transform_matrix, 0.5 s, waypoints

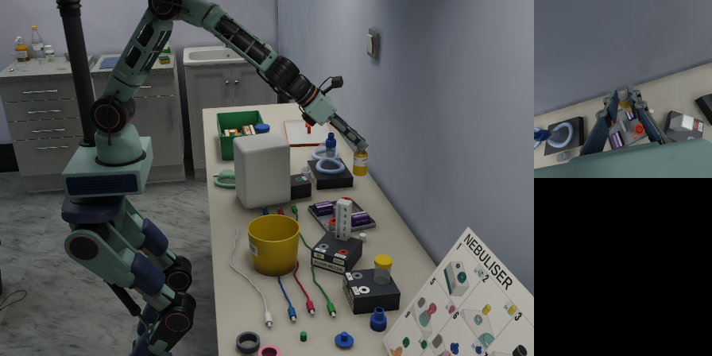R 706 -196 267, 73 0 -69, 0 -100 0, 22. Base. Camera 372 -1486 793, 6 90 -43, 100 -8 -2
matrix: 0.687 -0.004 0.727 0.706 -0.002 -1.000 -0.003 -0.196 0.727 0.001 -0.687 0.267; gripper: 0.022
base: 0.000 0.000 0.000

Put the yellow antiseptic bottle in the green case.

matrix: 0.686 -0.004 0.727 0.706 -0.002 -1.000 -0.003 -0.196 0.727 0.001 -0.686 0.267; gripper: 0.014
base: -0.011 0.077 0.000
